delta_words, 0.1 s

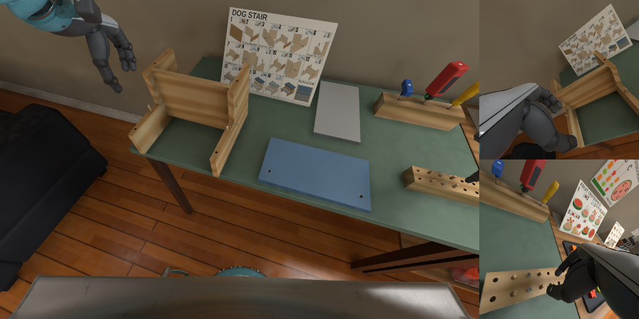R 634 457 253, -1 100 0, 89 1 45, 11, tips 15 28 125, 15 65 125, 6 43 74. L -238 232 365, 0 100 -1, -1 -1 -100, 59, tips 16 -9 124, 21 -83 125, 4 -83 125. Base. Camera 1370, 0 83 56, 100 0 0

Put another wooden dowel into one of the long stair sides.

R down 15 tipright 1 open 1t500500500i499500500m500501500 L right 0 close 1t500500500i500500500m500500500 B500500500
